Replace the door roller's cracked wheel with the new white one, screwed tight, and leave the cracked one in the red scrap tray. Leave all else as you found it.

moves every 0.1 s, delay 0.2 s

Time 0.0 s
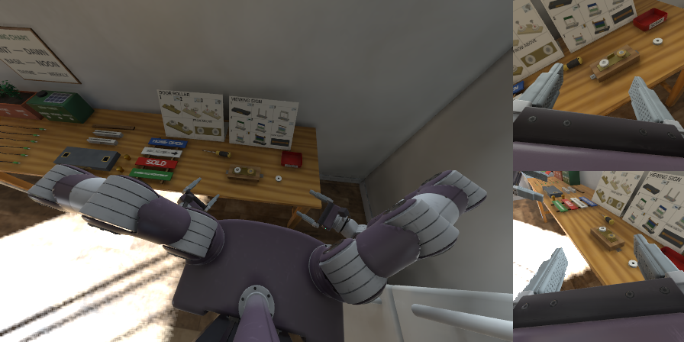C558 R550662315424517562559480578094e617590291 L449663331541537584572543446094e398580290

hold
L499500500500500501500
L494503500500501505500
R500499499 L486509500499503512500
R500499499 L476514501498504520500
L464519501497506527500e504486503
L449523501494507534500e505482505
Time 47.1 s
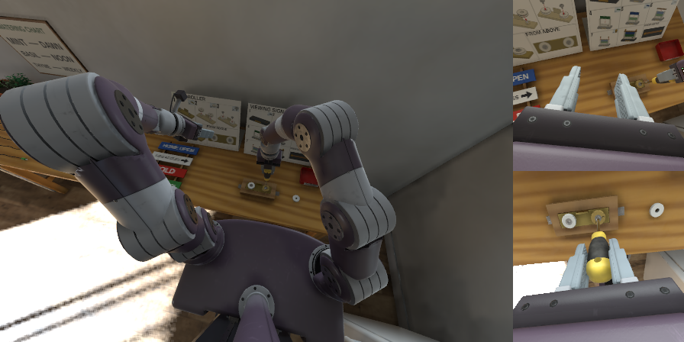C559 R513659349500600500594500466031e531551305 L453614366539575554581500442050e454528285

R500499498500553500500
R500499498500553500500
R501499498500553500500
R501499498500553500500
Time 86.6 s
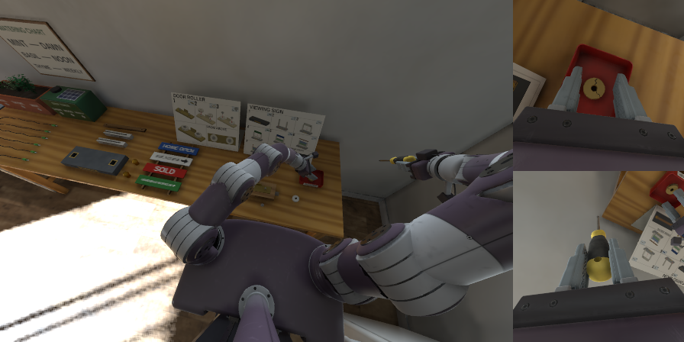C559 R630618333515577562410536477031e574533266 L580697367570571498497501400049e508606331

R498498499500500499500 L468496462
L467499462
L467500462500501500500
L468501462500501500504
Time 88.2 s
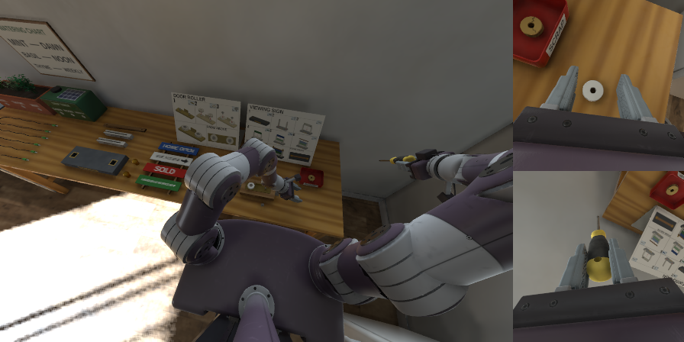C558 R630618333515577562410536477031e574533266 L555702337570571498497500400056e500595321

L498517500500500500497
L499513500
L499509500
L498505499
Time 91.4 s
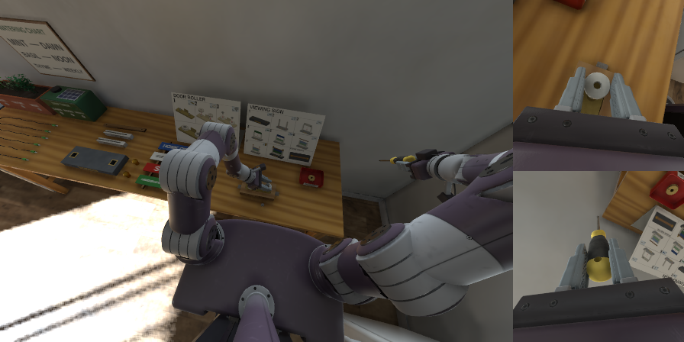C559 R630618333515577562410536477031e575533266 L516697348570571498497500400037e472588333

hold
hold
hold
L499500499
L498502500
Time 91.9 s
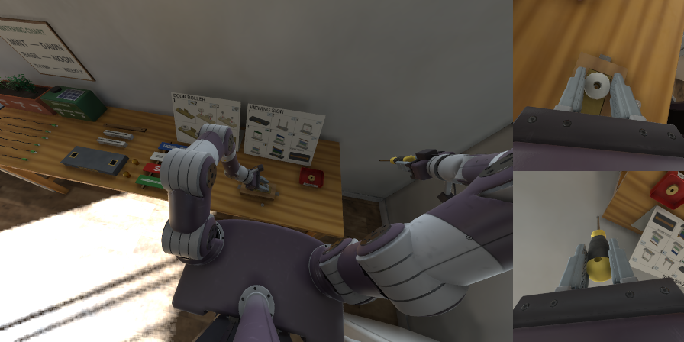C559 R630618333515577562410536477031e575533266 L515699348570572498497500400037e471590333

L498503500
L499503500
hold
L500500500
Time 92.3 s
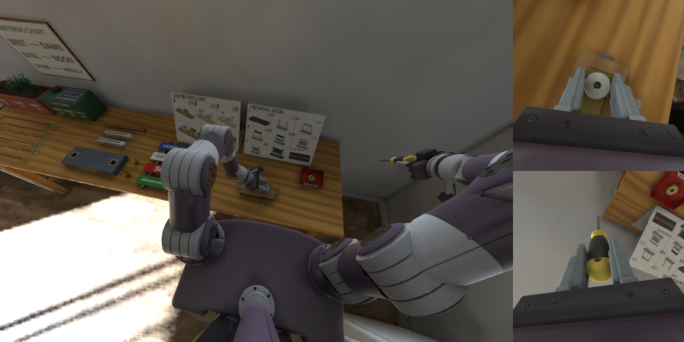C559 R630618333515577562410536477031e575533266 L514700348570572498497500400037e471591334

hold
L498500499
hold
hold
L499499498
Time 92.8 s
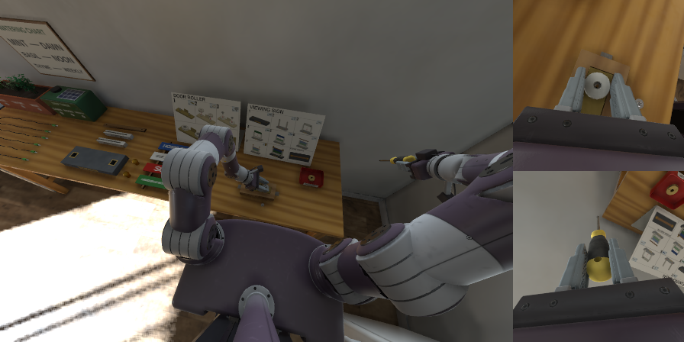C559 R630618333515577562410536477031e575533266 L514701348570572498497500400037e471592334

L500499498
hold
L500500500
hold
hold
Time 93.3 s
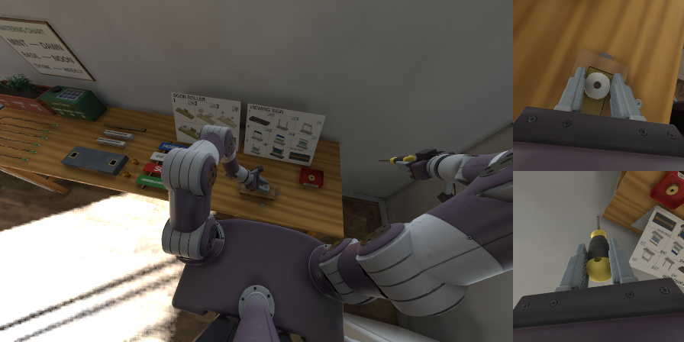C559 R630618333515577562410536477031e575533266 L514701348569572498497500400037e471592334

L499500500
L499502500
L499503499
L499503499
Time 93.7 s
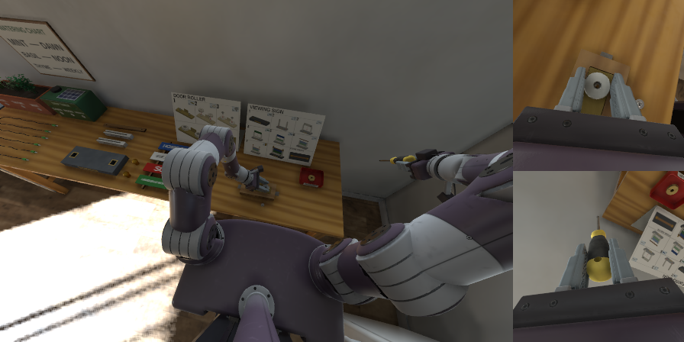C559 R630618333515577562410536477031e575533266 L514701348569572498497500400037e471592334

L499502499
hold
hold
hold
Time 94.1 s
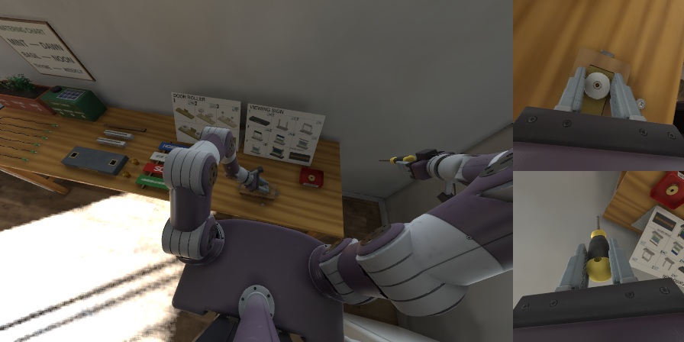C559 R630618333515577562410536477031e575533266 L514702348570572498497500400037e471594334

L499500499500500500511
hold
L500499500
hold
L499493499
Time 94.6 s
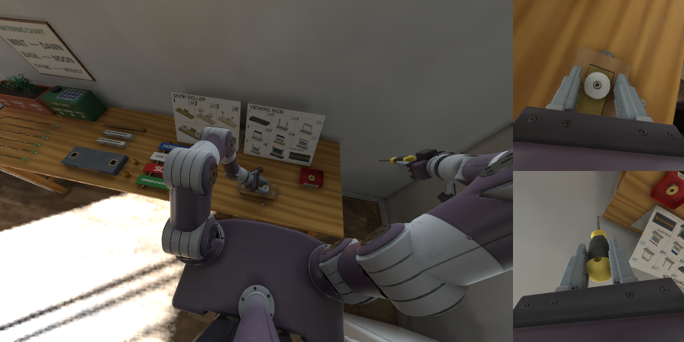C559 R630618333515577562410536477031e575533266 L514703348569572498497500400048e471594334

L499483497
L497481488500500500497
L494489472500500500496
L492498461500500499500e497495490
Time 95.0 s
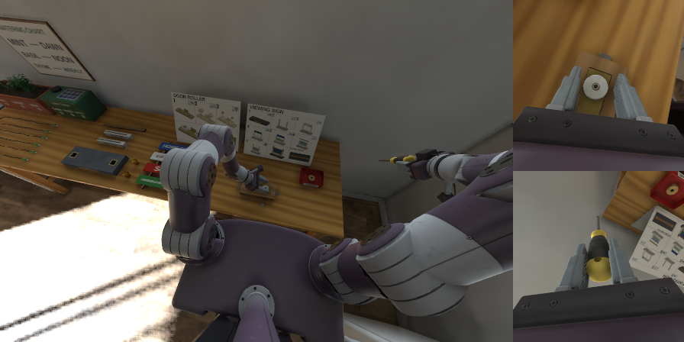C559 R630618333515577562410536477031e575533266 L514697346569572498497500400048e471588332

L492504457e497502491
L494512465e498511494
L496521480
L498523491
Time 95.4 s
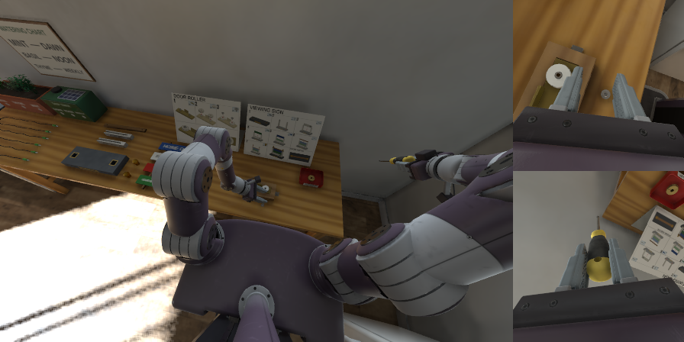C558 R630619333515577562410536477031e575533267 L511700330570572499498500400044e469589328

L498519496500500500497
L499511498500500500497
L499504499
hold
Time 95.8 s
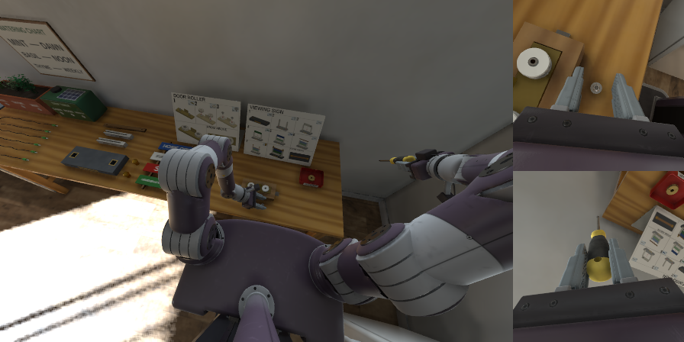C559 R630618333515577562410536477031e575533266 L511708327570571498497500400041e469597329

hold
hold
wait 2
L499502500500500500497
L500505500
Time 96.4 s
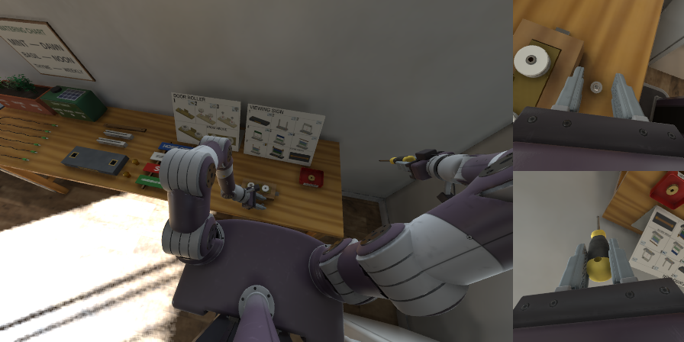C559 R630618333515577562410536477031e575533266 L510708328570571498497500400041e469598329

L500506499500500500497
L499504499
L499502499501500500497
hold
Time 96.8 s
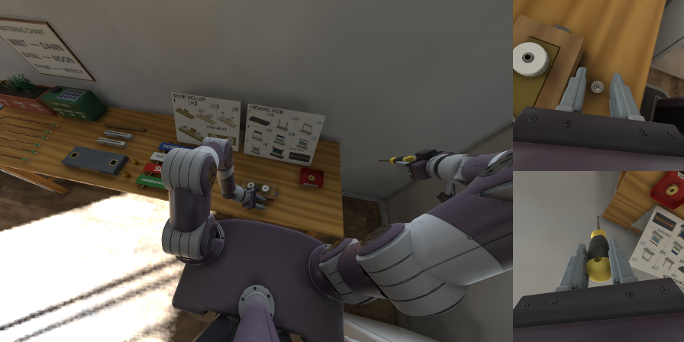C559 R630618333515577562410536477031e575533266 L511710328570571498497500400035e469600329

L499499499500500500500
L499499499500500500497
hold
L500499500500500500497
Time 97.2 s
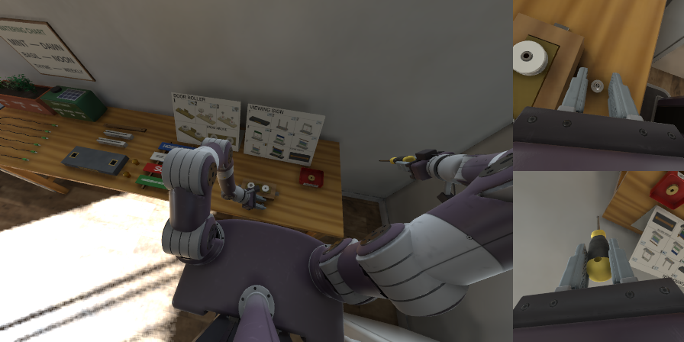C558 R630618333515577562410536477031e575533266 L510711328570571498497500400029e469600329

hold
L499500499500500500497
hold
L499499499500500500497
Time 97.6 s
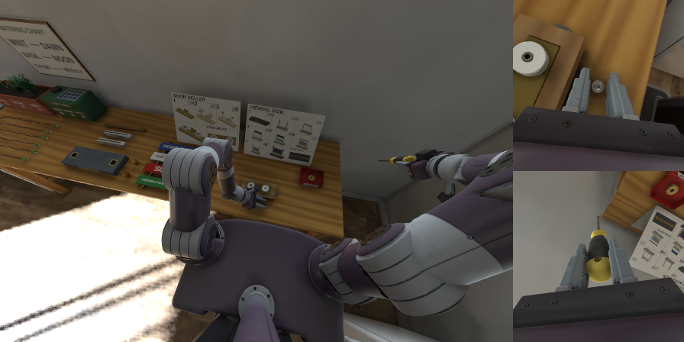C559 R630618333515577562410536477031e575533266 L511711328570572498497500400023e470600329

hold
L500499499500500500497
hold
L499499499500500500497
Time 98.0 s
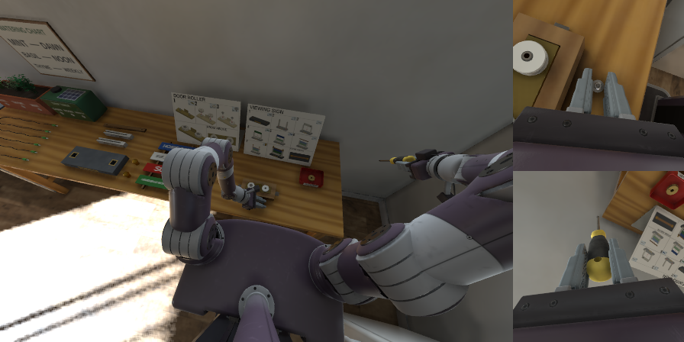C559 R630618333515577562410536477031e575533266 L511711328570572498497500400017e470600329

hold
L499497499
L499488499500500500496
L500476500500500500508
L501466506
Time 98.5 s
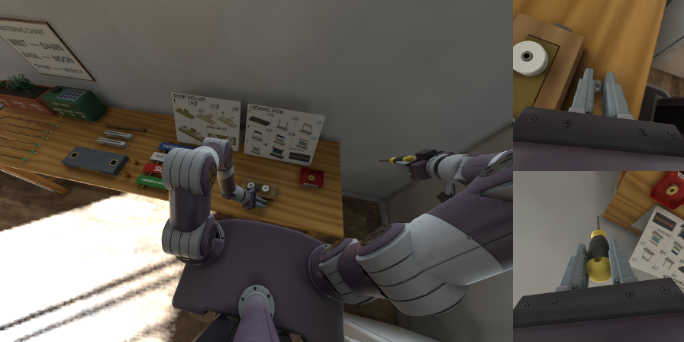C559 R630618333515577562410536477031e575533266 L510710327570572498497500400017e470598329

L503462514
L506473528
L508489540
L507500540
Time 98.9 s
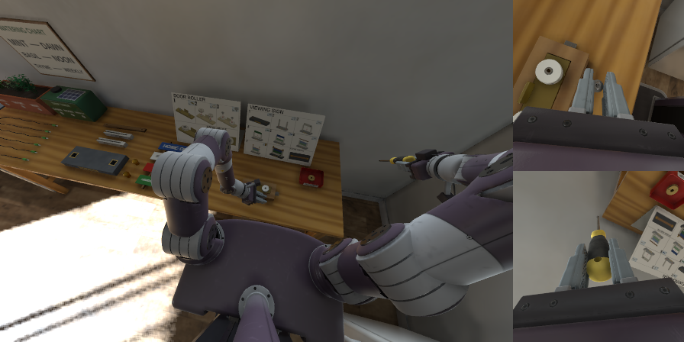C558 R630618333515577562410536477031e575533267 L511696333569572499498500400017e470585329

L505504531
L503507517
L501509505
L499506500
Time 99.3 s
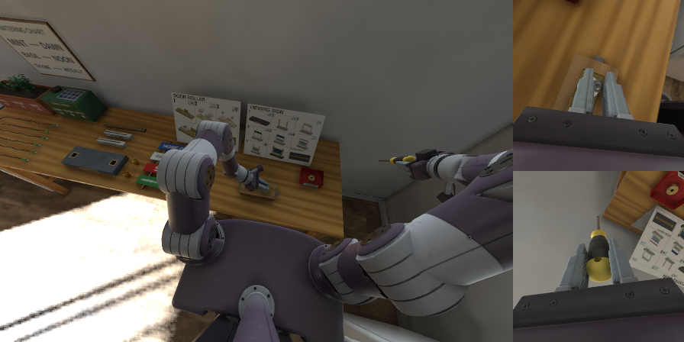C559 R630619333515577562410536477031e575533266 L514696347570572497497499400017e471588333

hold
L499499500
hold
hold
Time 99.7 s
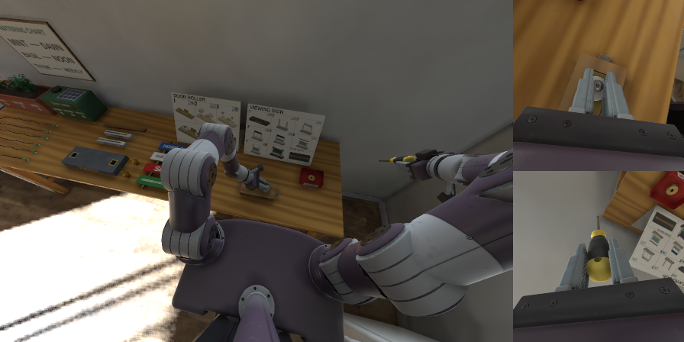C559 R630618333515577562410536477031e575533266 L515699348570572498497500400017e471590334

L499500499
L499501499
hold
L500501500
hold
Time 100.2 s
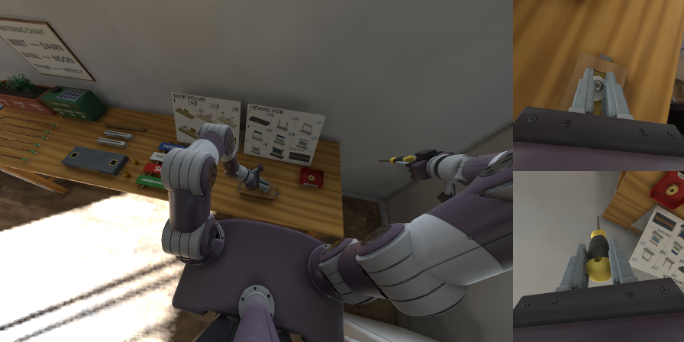C559 R630618333515577562410536477031e575533266 L515699348570572498497500400017e471590334

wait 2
L498500499
hold
L499499498
hold
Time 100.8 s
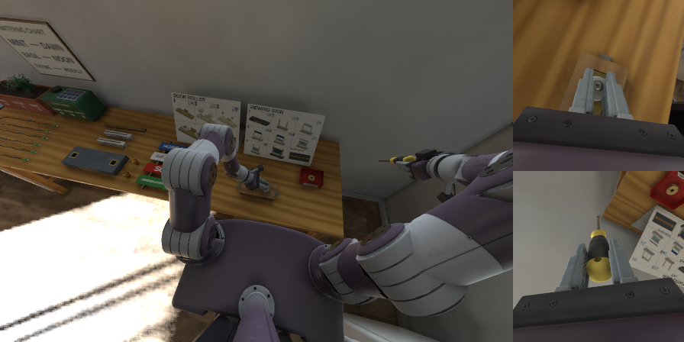C559 R630618333515577562410536477031e575533266 L514700348570572498497500400017e471591334

L500500499
hold
L500499500
hold
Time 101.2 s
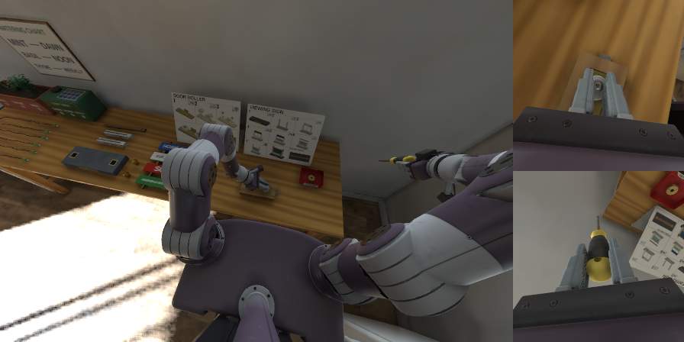C559 R630618333515577562410536477031e575533266 L515700348570572498497500400017e471591334

L499500500
hold
L499501500
L499502499
hold
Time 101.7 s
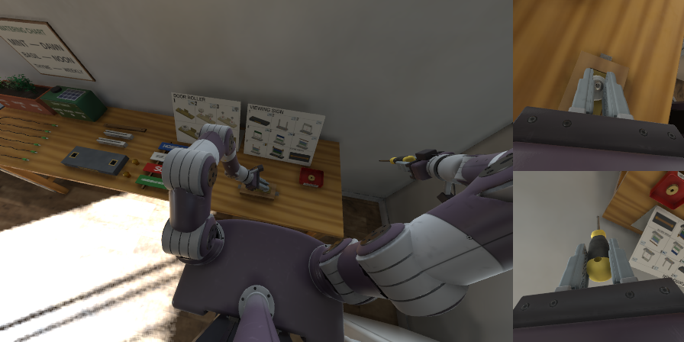C558 R630618333515577562410536477031e575533266 L515700348570572498497500400017e471591334

hold
hold
R493500500500496499500 L500499500500500500515
R486502501499491497500 L499498500
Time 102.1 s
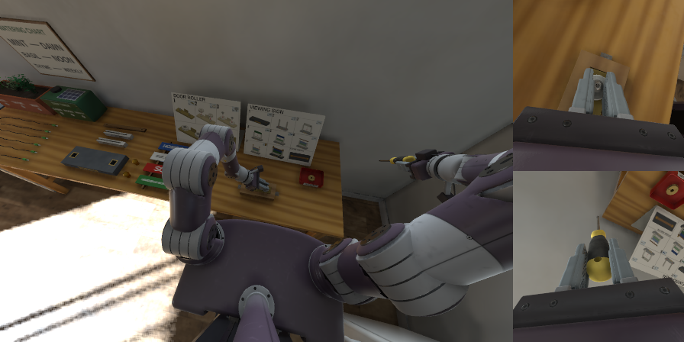C559 R630618333515577562410536477031e575533266 L514700348570572498497500400017e471591334

R479504502498488496500 L496488499
R474504502498485495500 L492476500500499499500
R472505502498483495500 L485468502500495500500
R471505503498483495500 L478464504500491500504
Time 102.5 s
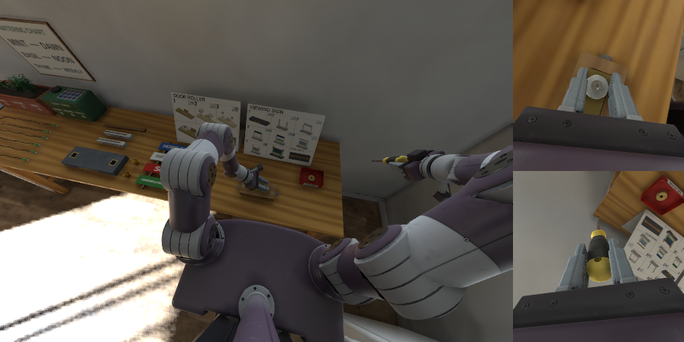C559 R622621334509578562418541460031e572533266 L513695348570572499498500400032e469587333

R471505503498483495500 L472461506500488500500
R472505502498483495500 L467460508499486501500
R472506502498483495500 L465460509499484501500
R472506503498483494500 L466460509499484500504
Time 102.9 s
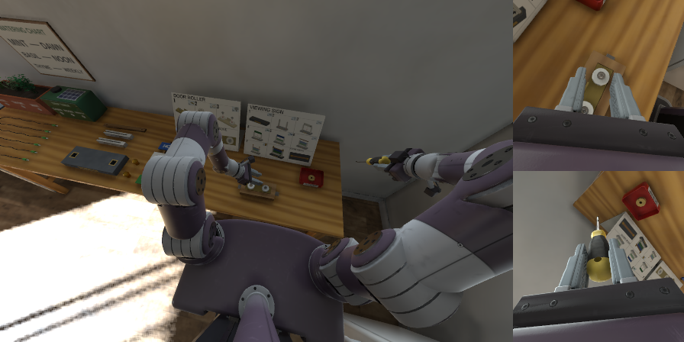C559 R610623336499580560434545439031e570533266 L501679351568572511516500401036e461570327

R473505503498483494500 L465459509499484500500
R473506502498483495500 L465459509499484501503
R473506501498483495500 L465460509499484501500
R473505502498483495500 L465460508499484501500
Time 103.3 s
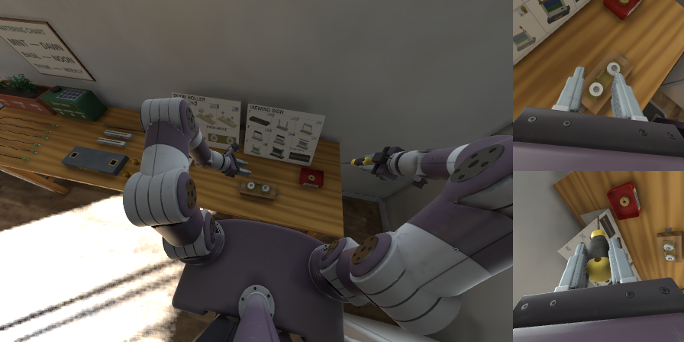C559 R598627338491583556457547423031e568534267 L486661356563573527540500408043e453554316

R473505502498483495500 L464459508499484500500
R473506502498483495500 L464459508500484500504
R473506502498483495500 L464459509500484501500
R473506501498483495500 L465460508499484501500
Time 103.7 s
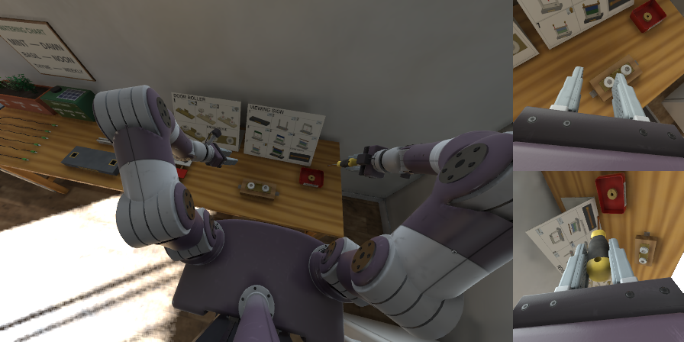C558 R586630339485586549482547413031e565534269 L471644360554573541561500421047e450541303

R474506501498483495500 L467462508499484501500
R474506502498483495500 L470466507499486501503
R474505503498483495500 L477474505499490500500
R474505502498483495500e496496512 L486484503500494500500e501497495
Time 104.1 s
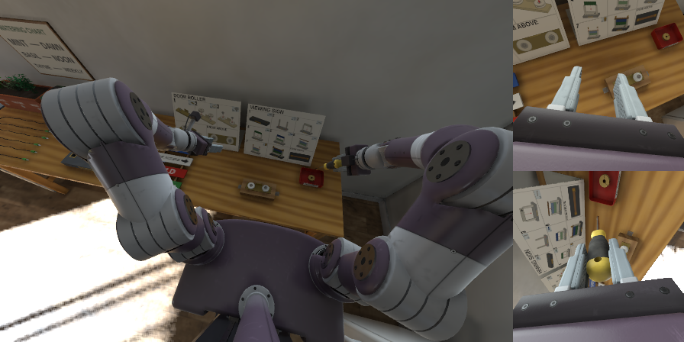C558 R574633340480589541509543410031e563534272 L457627363542575551577500437050e451533291

R474506502498483495500 L493492501
R474506502498483495500 L498497500500499501500
R474506502498483495500
R475505502498484495500
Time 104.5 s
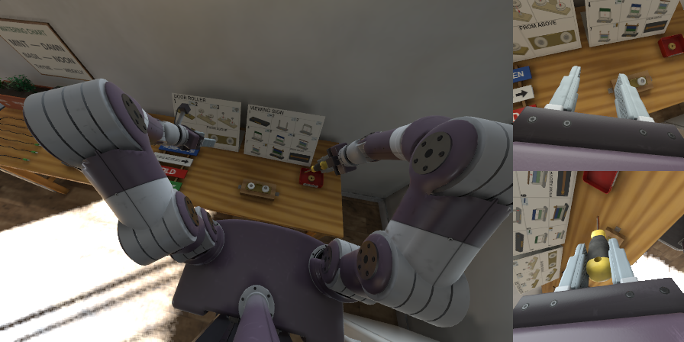C559 R563637341478592532536538415031e561535277 L453624364539575554581500441050e452532289

R475505502498484495500
R475506502498483495500
R475506502498483495500
R475505502498483496500
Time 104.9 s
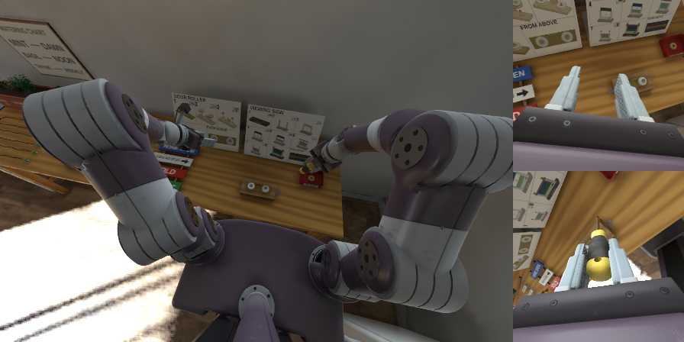C558 R551640343480595523560531426031e557536282 L453624364539575554581500441050e452532289

R475505501498483496500
R476506501498483495500
R476506502498483495500
R476505503498484495500
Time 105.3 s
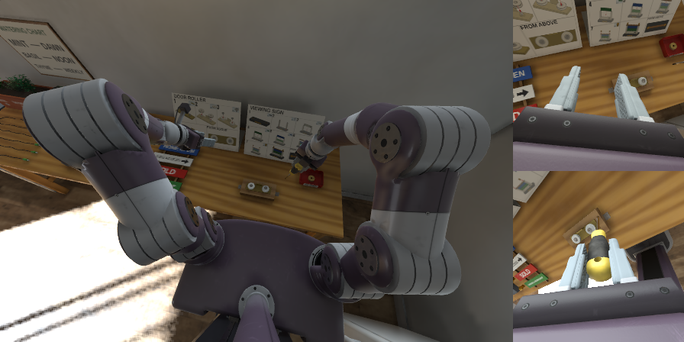C559 R540643344482597514579522443031e552538287 L453624364539575554581500441050e452532289

R476505502498484495500
R476506502498483495500
R476506501498483495500
R476505502498483495500
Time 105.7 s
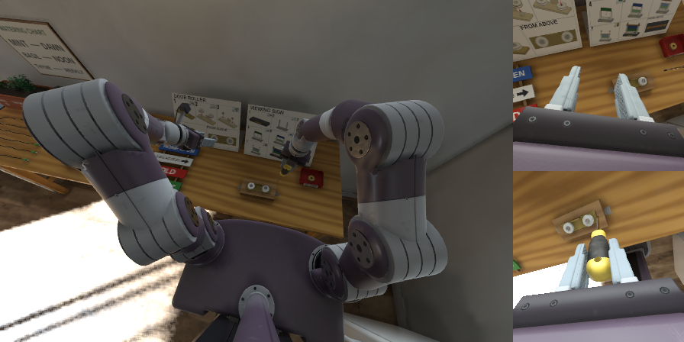C559 R529646345488599506593513465031e545541293 L453624364539575554581500441050e452532289

R476506502498483495500
R476508502498484495500
R478512502498485496500
R481515502499486497500
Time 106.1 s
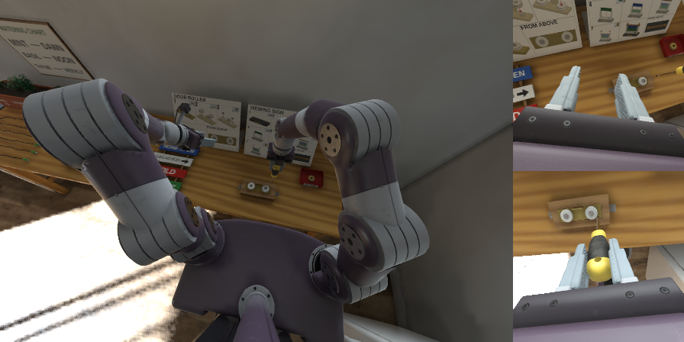C559 R518649347496600500599504490031e537546298 L453624364539575554581500441050e452532289

R488516501499491498500
R495514500500496499500
R499507499
hold
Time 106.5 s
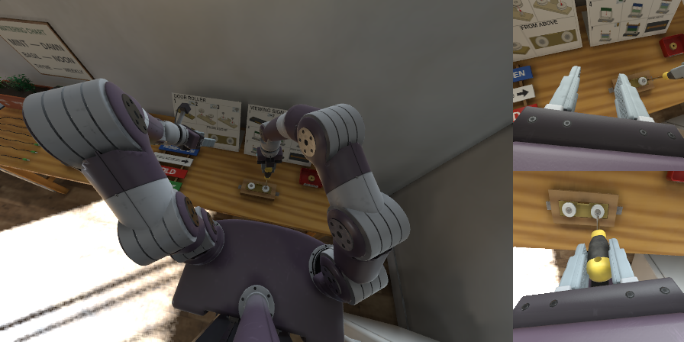C559 R513656348500600498600500504031e532551302 L453624364539575553581500441050e452532289

hold
hold
R501499499
hold
R502499499 L502499498
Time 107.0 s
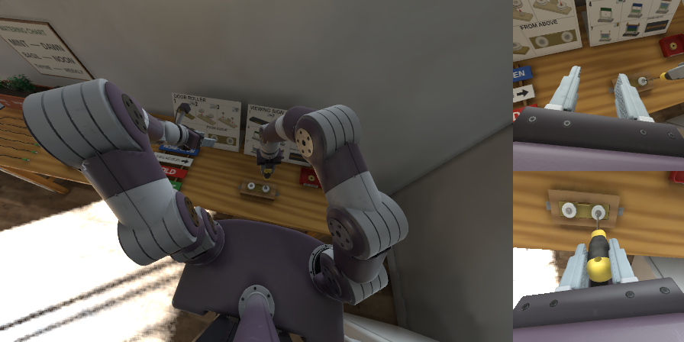C559 R513657348500600499600500504031e532552302 L453624364539575553581500441050e452532289

R503499499
L502499498
hold
hold
R500504499
